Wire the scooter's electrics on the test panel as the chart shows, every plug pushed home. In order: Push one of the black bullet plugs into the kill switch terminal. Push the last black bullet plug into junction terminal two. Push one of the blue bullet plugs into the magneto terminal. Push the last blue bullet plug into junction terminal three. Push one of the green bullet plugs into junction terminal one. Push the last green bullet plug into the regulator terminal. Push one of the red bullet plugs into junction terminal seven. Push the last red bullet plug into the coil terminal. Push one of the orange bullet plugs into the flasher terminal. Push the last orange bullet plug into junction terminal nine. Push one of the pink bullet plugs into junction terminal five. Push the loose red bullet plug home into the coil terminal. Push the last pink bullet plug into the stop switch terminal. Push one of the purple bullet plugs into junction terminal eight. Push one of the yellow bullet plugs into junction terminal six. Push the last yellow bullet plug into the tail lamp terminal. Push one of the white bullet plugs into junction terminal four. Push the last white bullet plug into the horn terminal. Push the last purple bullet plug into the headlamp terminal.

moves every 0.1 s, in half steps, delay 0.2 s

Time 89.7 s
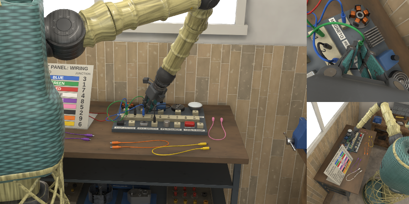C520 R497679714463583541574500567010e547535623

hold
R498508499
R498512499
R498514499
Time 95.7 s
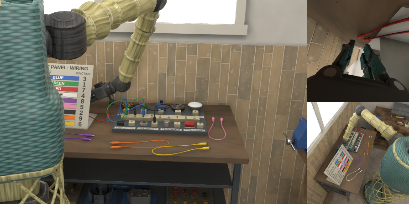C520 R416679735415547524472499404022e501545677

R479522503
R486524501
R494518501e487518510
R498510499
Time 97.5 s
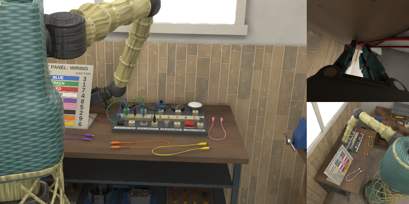C520 R411686736415547523474500404021e495551682

R495500503500516500500
R496500502500518500500
R498500499500510500500
hold
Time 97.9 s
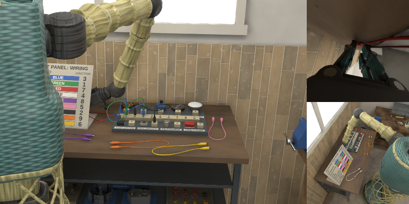C520 R410686737416547528469500405018e498553680

hold
R500500500500500500482
hold
hold
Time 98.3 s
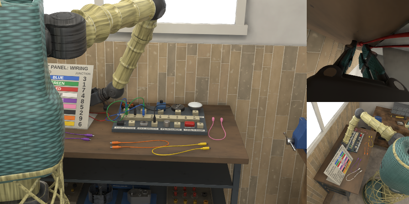C520 R410686737418547531464500407018e500554679

hold
hold
hold
R499474502
R500444503501502498500
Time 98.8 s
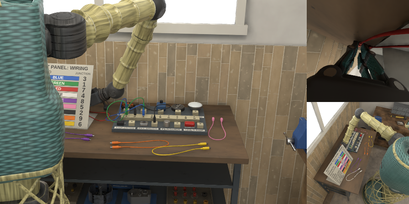C520 R411687737417547531464500407010e500554679

R504412508499504494500
R505394512497508487500
R526396519494514476500e529396456
R553410521490520468500e534402447
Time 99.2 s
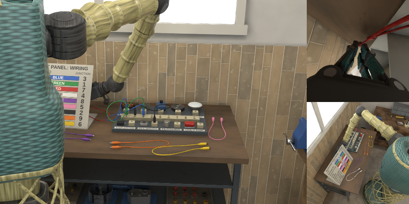C520 R411676738419548533463501407010e504545676

R582432514488524464500e531406445
R603454505488526461500e514408452
R613476493484528460500
R616492483481530458500
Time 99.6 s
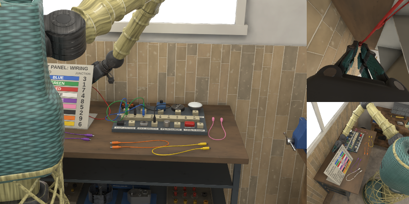C520 R422656742436566540450504413010e511524664

R619500480478528458500e482436477
R624504479475528461500e471440488
R620504478474528463500e485458487
R618502471473526464500e497474485
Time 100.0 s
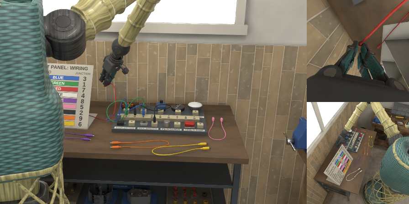C520 R448653738466585540435510424010e512510656

R618496465472526468500e497476485
R617494457469526472500e502482486
R612492450469526474500
R607492446470526477500
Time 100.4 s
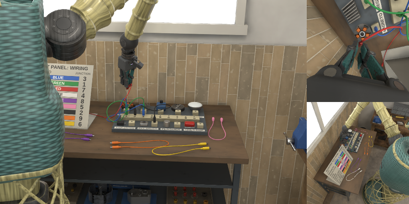C520 R474654732495597526424513436010e512503652

R607492444467526480500
R610492443466526485500
R612494445466526487500e520512488
R609500445466526490500e519518493
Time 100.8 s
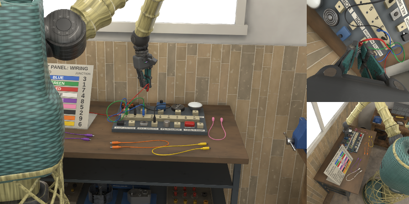C520 R498652720513599502415513449010e515501648

R605516447467526493500e523534501
R595536452470524496500e513546519
R568560468473522498500e502562538
R534578487476518501500e516592537
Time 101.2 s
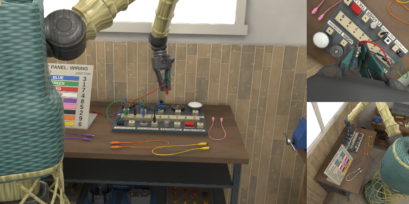C520 R521652708517595475407507464010e521506645

R517580496482514500500e521598531
R508566496489510501500e508570525
R503542497496506502500e500540518
R497516497
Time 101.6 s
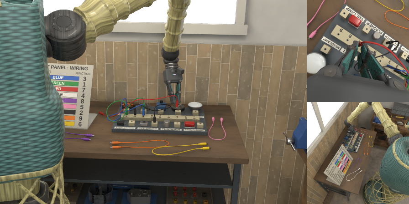C520 R531668704512589456403501477010e524524652

hold
R493496499
hold
R496500499
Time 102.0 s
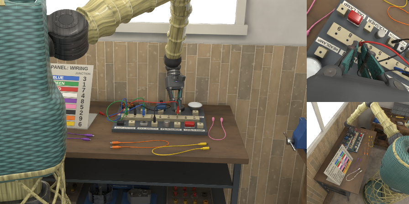C520 R532674703510588454402500479010e524528654

R496508499
R497514500
R499516502
R502514501
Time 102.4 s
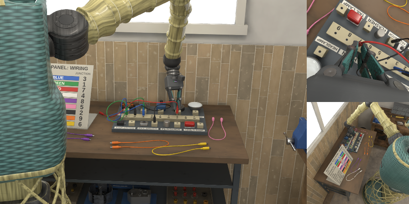C520 R531674704510588454402500479010e524529655

R503514500
R504518498
R504524498
R503528497
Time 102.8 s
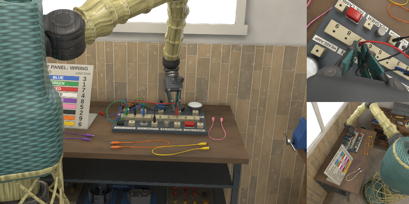C520 R531676704510588453402500479010e523531656

R503526497
R504522495
hold
hold
